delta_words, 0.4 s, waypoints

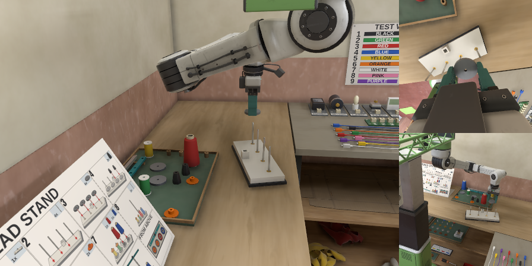R 170 366 1097, 0 100 0, 17 0 98, 53. Base. Camera 548, -2 38 93, 100 4 0

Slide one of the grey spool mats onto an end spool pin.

R right 10 down 34 away 39 close 9 B500500500
